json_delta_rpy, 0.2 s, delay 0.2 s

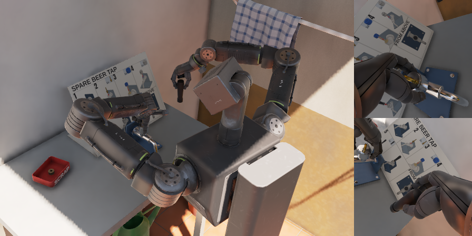R 534 -236 220, 0 0 -100, 79 61 0, 20, tips 13 22 104, 21 56 105, 4 55 105, -9 36 47, -19 35 43. L 502 -27 120, -1 1 -100, -89 46 1, 42, tips 13 -12 105, 20 -66 106, 6 -66 106, -9 -34 49, -19 -34 45. Base. Camera -521 727 1130, 59 -54 -60, -63 -77 6

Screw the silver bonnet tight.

{"right": {"position": {"x": 0.0, "y": -0.3, "z": -0.1}, "grip": 0.07}, "left": {"position": {"x": -0.2, "y": 0.4, "z": 0.0}, "rotation": {"roll": 0.1, "pitch": -0.4, "yaw": 24.0}, "grip": 0.51, "ring": {"ring_x": 0.1, "ring_y": -0.3, "ring_z": 1.6}, "little": {"little_x": 0.6, "little_y": 1.3, "little_z": 0.6}}}
